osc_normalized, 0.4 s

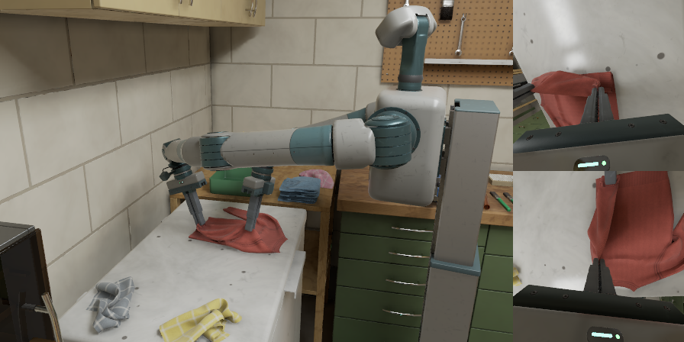R 486 108 79, 13 19 -97, -11 -97 -20, 3. L 683 93 53, -35 0 -94, 94 4 -35, 4. Base. Camera -35 1243 665, 38 -87 -30, -91 -40 1

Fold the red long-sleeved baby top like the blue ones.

[0.006, -0.166, -0.093, 0.164, 0.037, -0.093, 0.93, 0.015, -0.072, -0.041, -0.017, 0.016, -0.023, 0.92, 0.000, 0.000, 0.000]
